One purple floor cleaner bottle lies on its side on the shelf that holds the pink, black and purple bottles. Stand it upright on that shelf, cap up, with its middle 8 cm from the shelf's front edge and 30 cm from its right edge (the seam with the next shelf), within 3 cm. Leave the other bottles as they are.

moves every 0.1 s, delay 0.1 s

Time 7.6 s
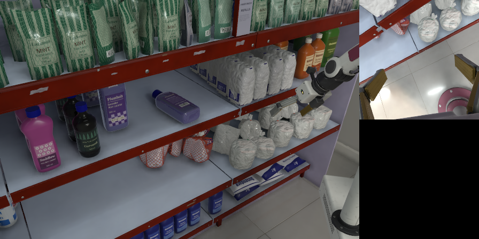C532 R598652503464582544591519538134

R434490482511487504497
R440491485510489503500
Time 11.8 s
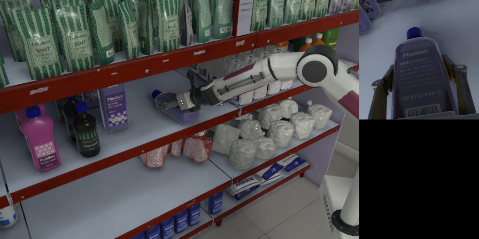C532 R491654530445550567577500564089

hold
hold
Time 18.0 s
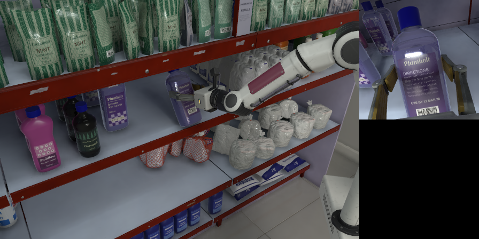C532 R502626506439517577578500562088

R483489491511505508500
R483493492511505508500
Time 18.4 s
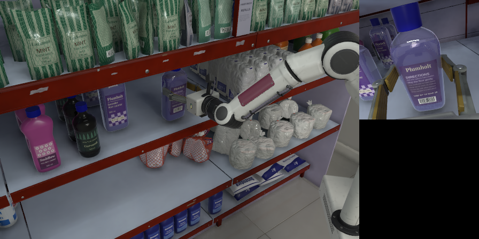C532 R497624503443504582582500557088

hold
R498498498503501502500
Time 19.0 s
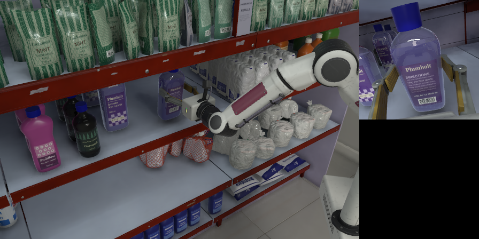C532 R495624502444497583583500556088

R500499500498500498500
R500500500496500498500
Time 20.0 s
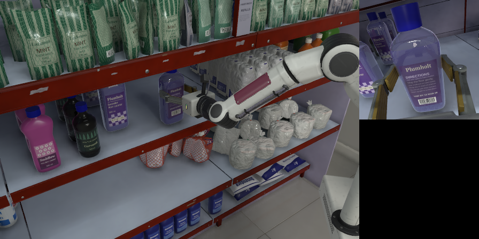C532 R495626502445513582583500556088

R500505500
R500504500
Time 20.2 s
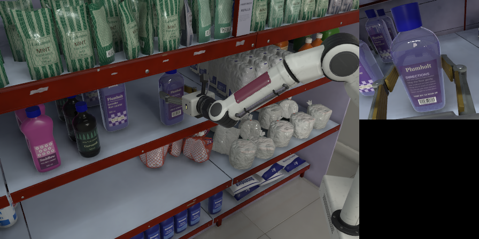C532 R495627502445514582583500556088

hold
hold
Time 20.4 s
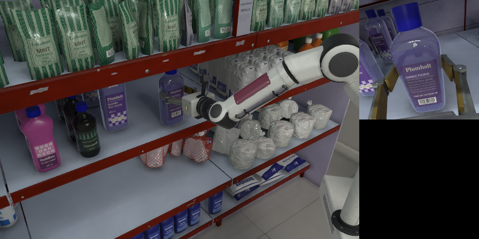C532 R495627502445513582583501556088

R500499500
hold
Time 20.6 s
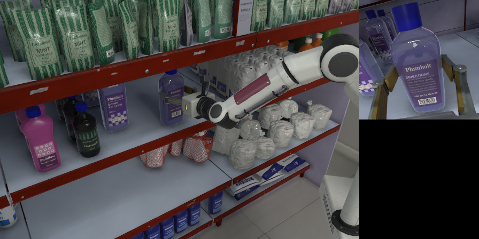C532 R495627502445513582583501556088

hold
hold
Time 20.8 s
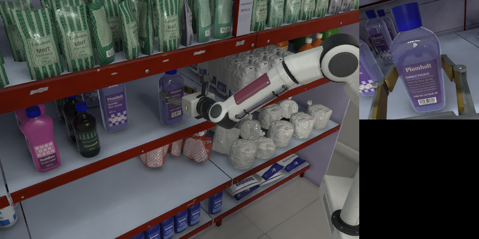C532 R495627502445513582583500556088

R500500500500500500530
hold
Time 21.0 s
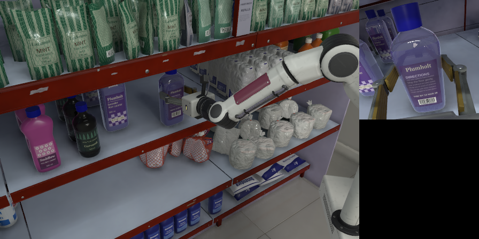C532 R495627502445513582583501556088

hold
hold
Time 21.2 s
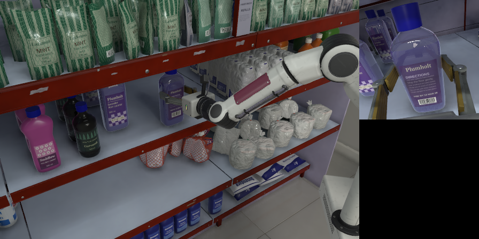C532 R495627502445513582583501556088

hold
hold
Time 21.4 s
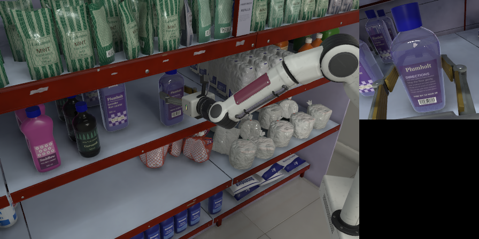C532 R495627502445513582583501556090

hold
hold
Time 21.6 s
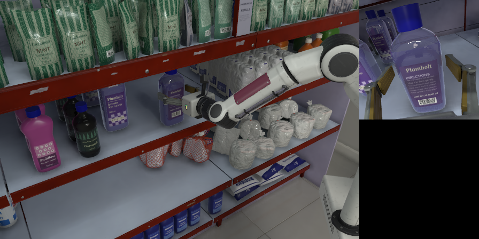C532 R495627502445513582583501556118

R501501499500500500504
R504502494500500499500
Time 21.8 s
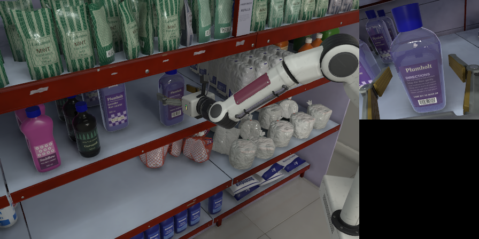C532 R495627502445513582583501556122

R508503487500500499507
R515502477
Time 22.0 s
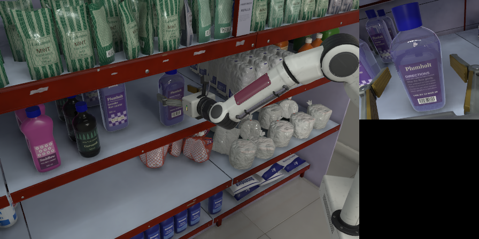C532 R495627501445513582583500556126

R522501467500500500508
R528500459
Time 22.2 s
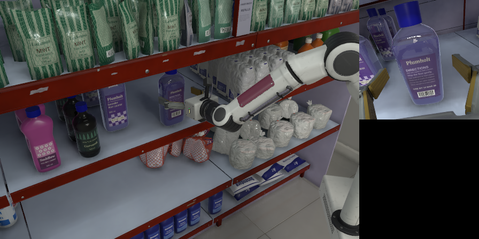C532 R499628495444513582583500556137

R530500455500500500505
R524500463
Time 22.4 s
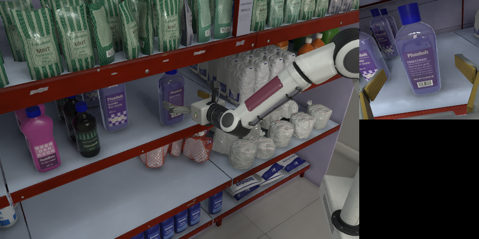C532 R505628487444513582583500556142

R514500478
hold
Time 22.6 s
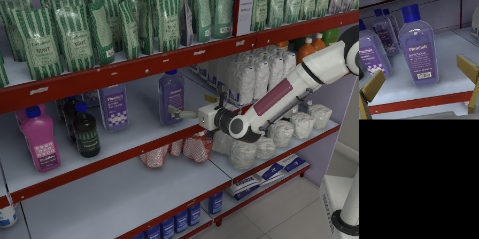C532 R508628482444513582583500556142

hold
hold
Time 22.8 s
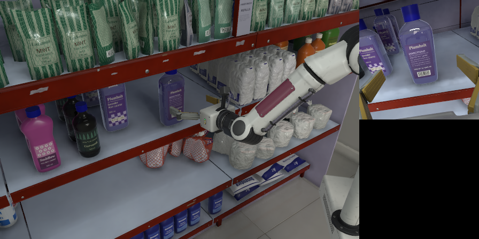C532 R508628481444513582583500556142

hold
hold
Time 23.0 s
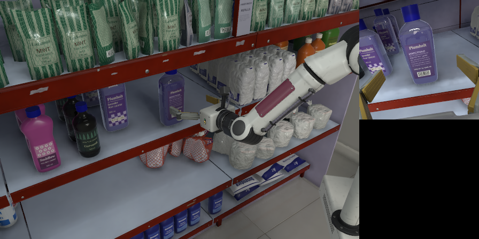C532 R508628481444513582583500556142

hold
hold
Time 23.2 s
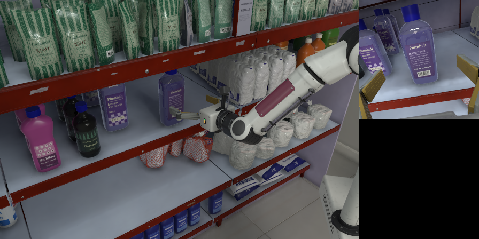C532 R508628481444513582583500556142

hold
hold
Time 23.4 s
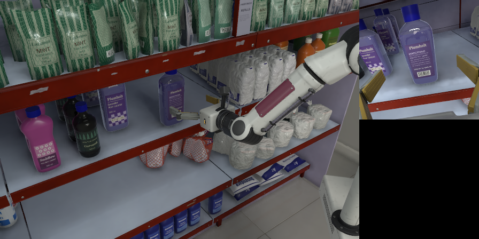C532 R508628481444513582583500556142

done
